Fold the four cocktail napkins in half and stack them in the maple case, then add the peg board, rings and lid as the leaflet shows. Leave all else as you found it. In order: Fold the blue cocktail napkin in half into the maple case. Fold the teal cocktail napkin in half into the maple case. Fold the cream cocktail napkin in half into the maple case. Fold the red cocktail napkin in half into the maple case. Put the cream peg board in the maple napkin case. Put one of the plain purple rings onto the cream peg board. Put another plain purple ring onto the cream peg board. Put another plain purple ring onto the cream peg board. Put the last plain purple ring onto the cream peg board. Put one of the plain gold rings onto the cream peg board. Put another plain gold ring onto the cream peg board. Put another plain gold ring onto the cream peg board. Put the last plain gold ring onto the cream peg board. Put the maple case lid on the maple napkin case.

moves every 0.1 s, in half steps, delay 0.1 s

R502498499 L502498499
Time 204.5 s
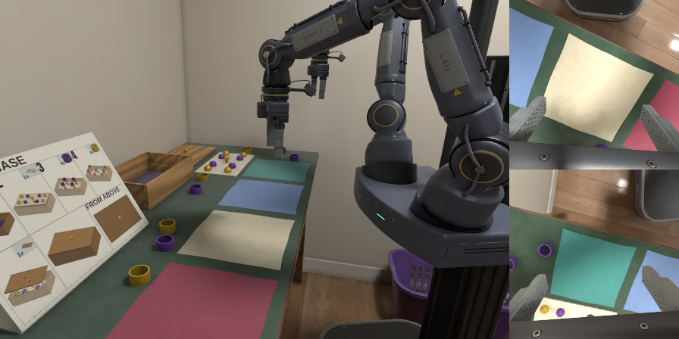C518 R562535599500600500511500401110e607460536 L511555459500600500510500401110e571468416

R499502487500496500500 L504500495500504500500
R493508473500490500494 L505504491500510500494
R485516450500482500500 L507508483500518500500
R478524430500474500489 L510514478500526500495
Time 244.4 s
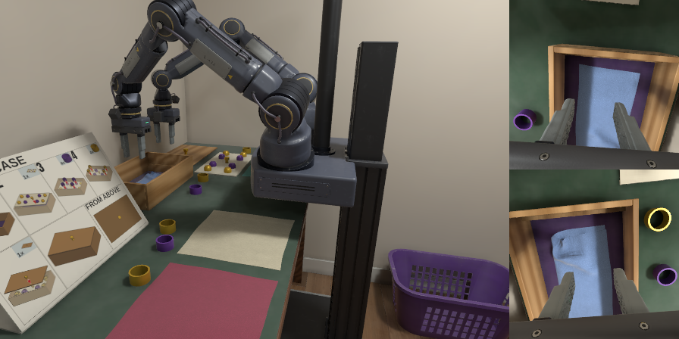C518 R414576560500600501597501476045e477477584 L402576511500600500403500524045e451475465

R502500501500500500495
R495506505
R485514508500500500486
R473526515
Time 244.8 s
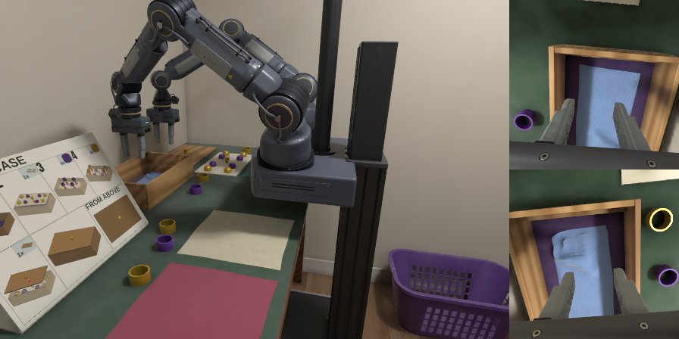C518 R413577560500600501597500476042e477478584 L402576510500600501403500524045e451475465

R464534519500500500486
R458540524
R456542523500500500490 L502498501
R461542522
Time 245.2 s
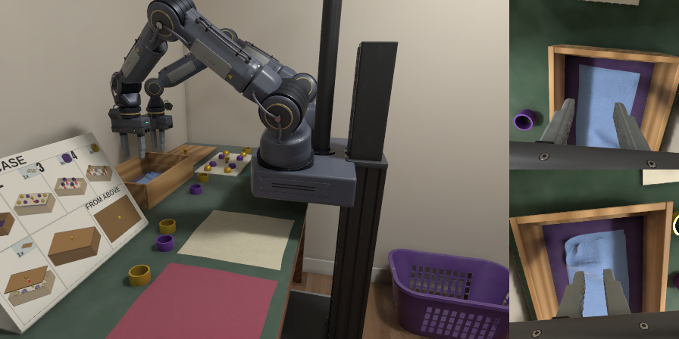C518 R405584564500600500597500476014e472486584 L402576510500600501403500524045e451475465

R464544519498500501497
R470546517
R478550513499500502494
R488558507
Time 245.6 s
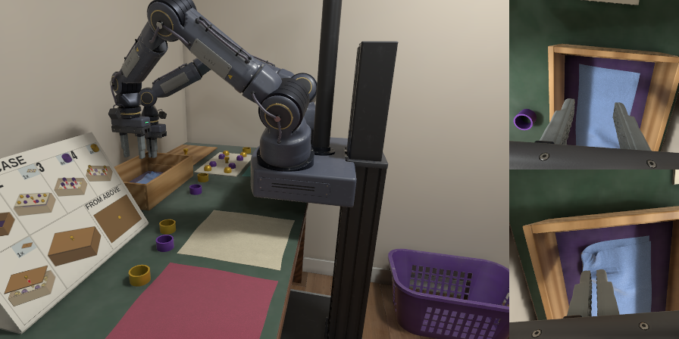C518 R398594568500600499597499476000e466497584 L402576511500600501403500524045e451475465

R493558502
R497556503
R499548504
R501536502
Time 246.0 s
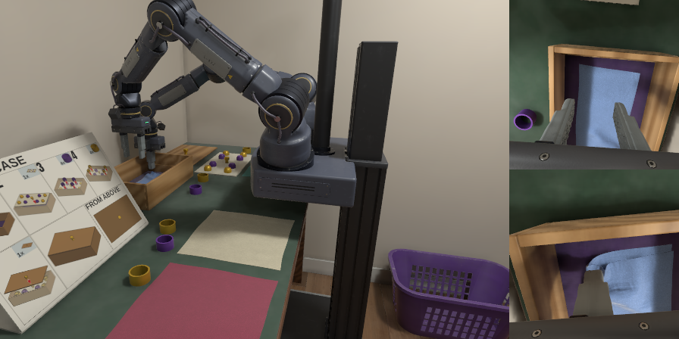C518 R396606569500600500597500476000e463507583 L402576511500600501403500524045e451475465

R502522501
R502510499
R502502499
hold
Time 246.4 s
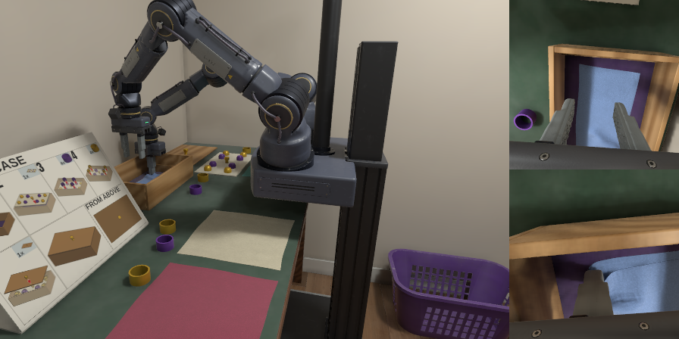C518 R396611569500600500597500476000e462511582 L402576511500600501403500524045e451475465

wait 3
R502498501501502498500
R502500501
R502502501
hold
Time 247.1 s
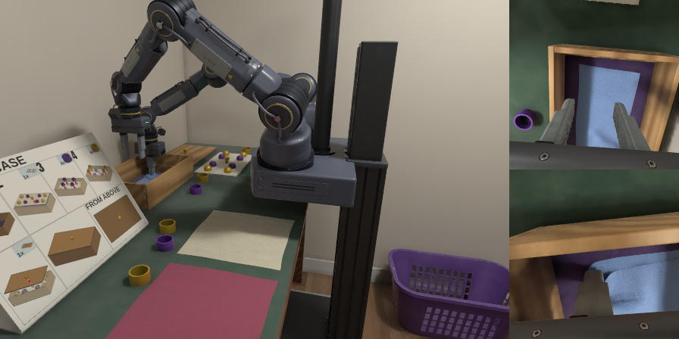C518 R396611569501600500597499475000e462511582 L402576511500600500403500524045e451475465

R502500501
R502500501
hold
R502502501
hold
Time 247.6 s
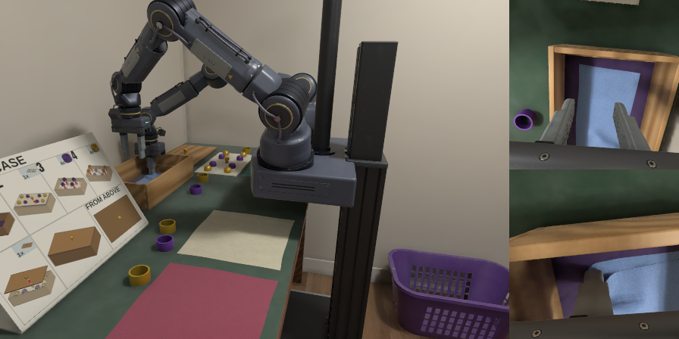C518 R396611570501600500597499475000e462512582 L402576511500600501403500524045e451475465

R501500504
R500498506
R502498507
R502500507
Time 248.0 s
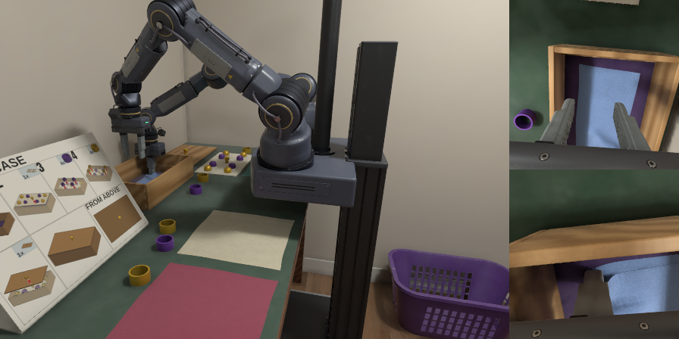C518 R396612570501600500597499475000e462512582 L402576511500600501403500524045e451475465

R500500508
R500500508
R500500508
R500500508
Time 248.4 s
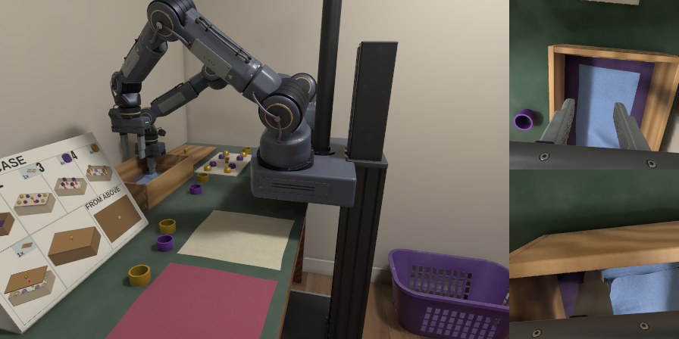C518 R395612572501600500597499475000e462513583 L402576511500600501403500524045e451475465

R500500508
R501502504502500501500
hold
hold
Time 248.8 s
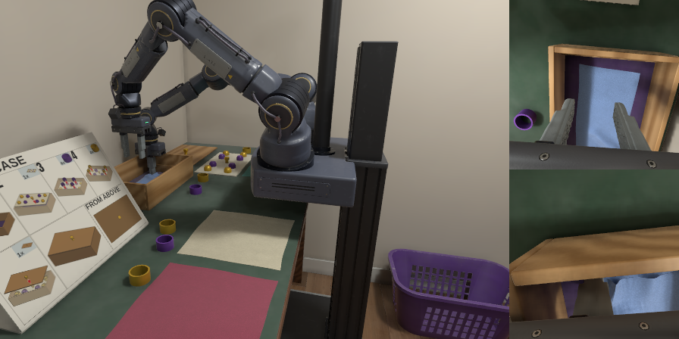C518 R395612573501600500597499475000e462514583 L402576511500600501403500524045e451475465

R504488501
R504474501499500502510
R502450499499500502506
R505436497499500502509
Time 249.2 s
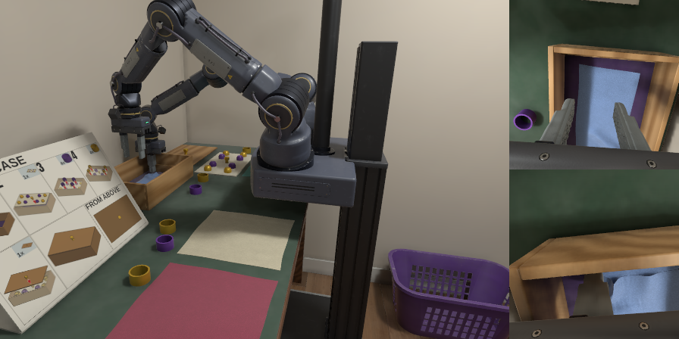C518 R395609573500600500597500475000e462511583 L402576511500600500403500524045e451475465

R507426496
R514432494500498500513
R520432489
R527436487500500500524
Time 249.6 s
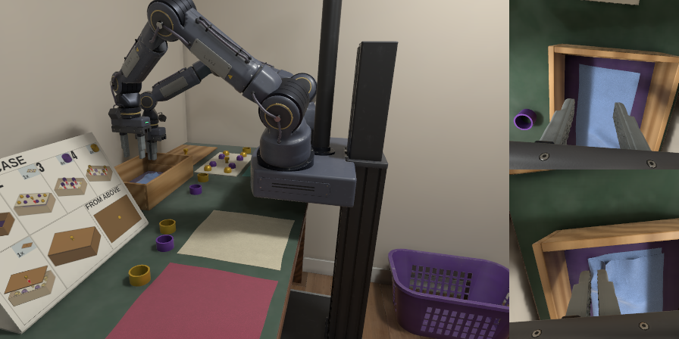C518 R397595572499600500597501476015e465501585 L402576511500600500403500524045e451475465

R534438482
R538446482500500500507
R545454479
R552460477499500498505
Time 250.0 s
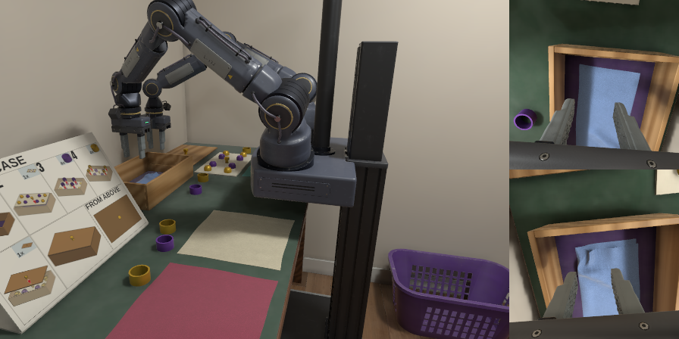C518 R403583569499600500597501476039e471489586 L402576511500600500403500524045e451475465

R554468478
R547474482
R535482487500500500500
R525486490
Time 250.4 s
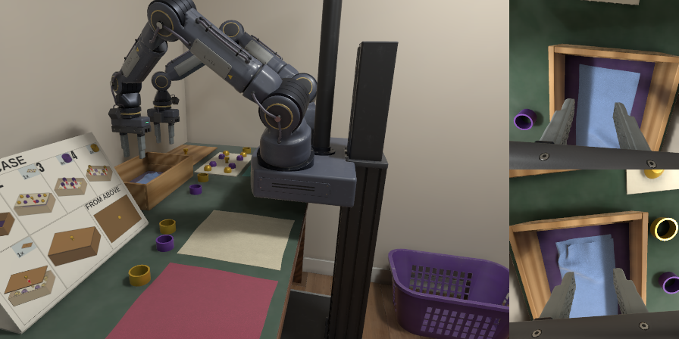C518 R413577565500600500597500476044e477479586 L402576511500600500403500524045e451475465

hold
R505496497500500500503
hold
hold
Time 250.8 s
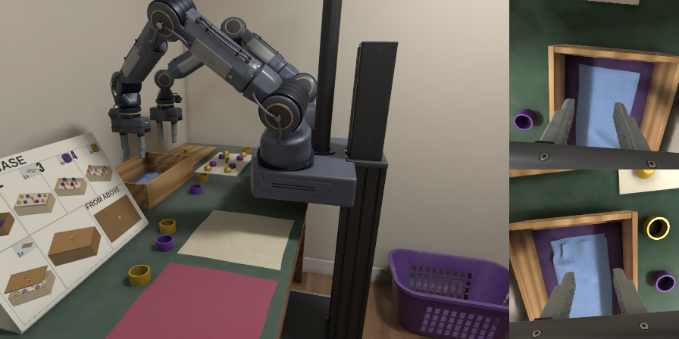C518 R415576564500600500597500476044e479476586 L402576511500600500403500524045e451475465

hold
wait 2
B497499500
B488497500
B474494500
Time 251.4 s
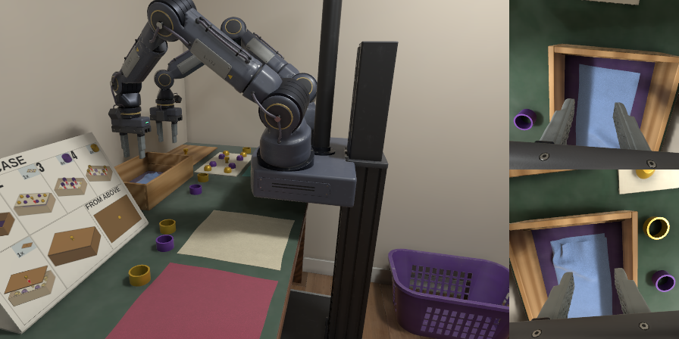C518 R415576564500600500597500476047e479476586 L402576511500600501403500524045e451475465

B460491500
B450489500
R504498501 B442487500
B437485500
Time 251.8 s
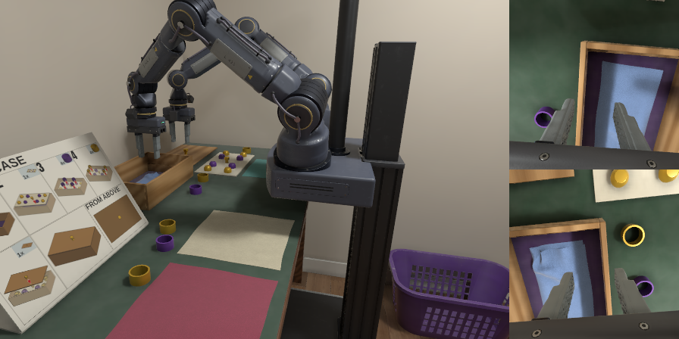C518 R430576564500600500597500476047e494476586 L417576510500600501403500524045e466474465

B436485500
B438485500
B445487500
B455489501
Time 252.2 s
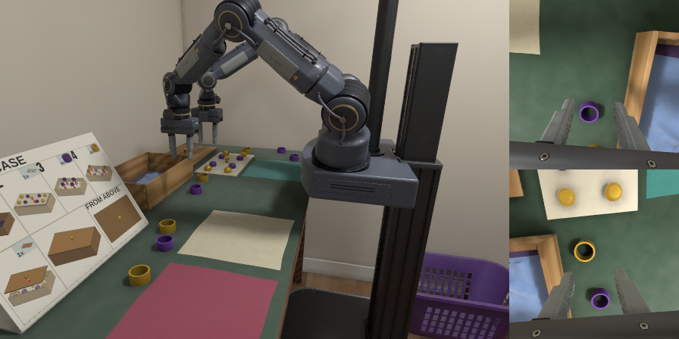C518 R457576564500600500597500476047e520476586 L444576510500600500403500524045e492475465

B466492501
B480496500
hold
hold
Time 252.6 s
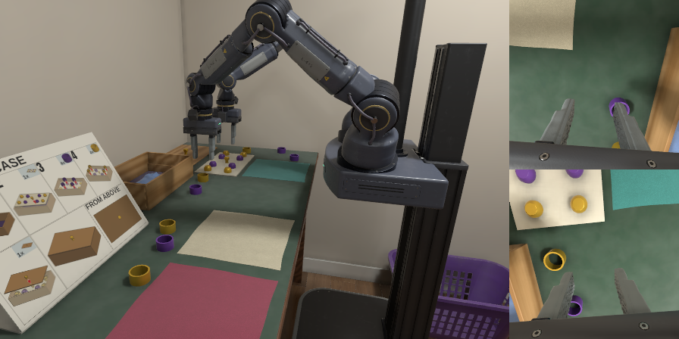C518 R472576563500600500597500476047e535477585 L459576510500600500403500524045e507475465

hold
hold
hold
R516500511 L516500511
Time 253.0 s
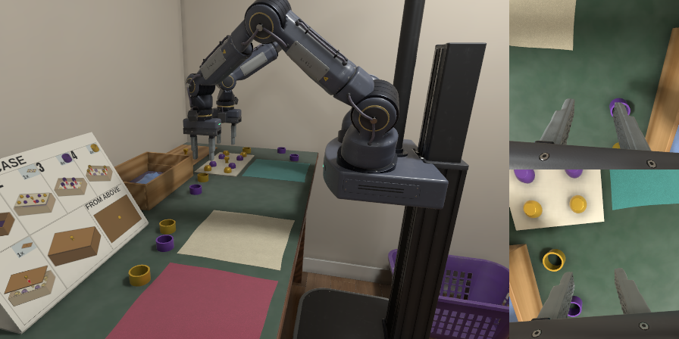C518 R472576563500600500597500476047e535476585 L458576510500600500403500524045e507475464

R526502526 L526504526
R543504547 L545504546
R556504559500500500497 L558504560500500500497
R565506566 L565504566
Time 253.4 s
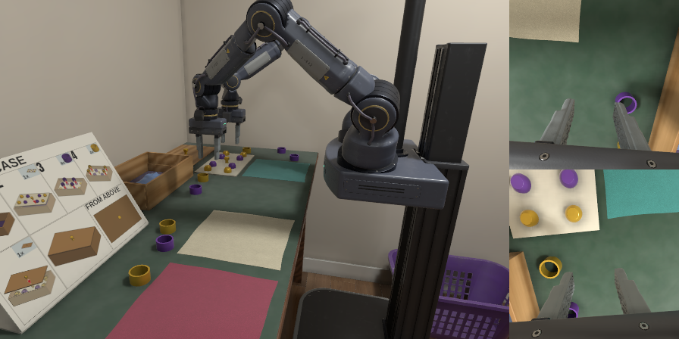C518 R476577568500600500597500476047e539474589 L463577515500600500403500524045e508474467

R568506569 L566506568
R567506566 L565506566
R565506566 L565506566
R565506566 L567506566
